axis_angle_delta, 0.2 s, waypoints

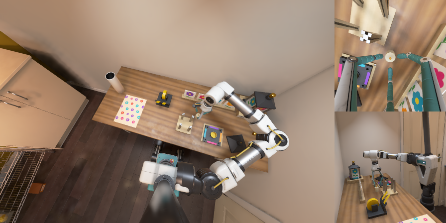R 485 -187 921, 0 0 -100, 97 -26 0, 48, tips 0 -31 199, 27 15 199, -26 15 199. Base. Camera 148 3 1745, 35 7 -93, 19 -98 -1

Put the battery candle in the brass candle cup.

position: 0.0 0.2 -3.3; rotation: 0.06 0.07 -1.00 0.5; gripper: 5.2; thumb: 0.0 -0.1 0.1; index: 0.2 0.1 0.1; middle: -0.2 0.1 0.1
base: 0.0 0.1 0.0
